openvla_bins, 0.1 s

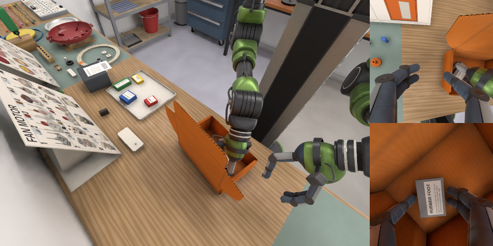R 129 136 608, -18 59 79, -4 -80 59, 61, tips 0 -40 145, 12 39 147, -12 38 146. L 232 154 429, -42 66 63, -59 -72 36, 46, tips 0 32 145, 12 -31 147, -12 -32 147. Base. Camera 1391, 1 -59 -80

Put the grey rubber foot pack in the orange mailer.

128 128 128 128 128 128 139 128 128 128 128 128 128 128 128 128 128 128 128 128 128 128 94 128 128 128 128 128 128 128 128 128 128 128 128
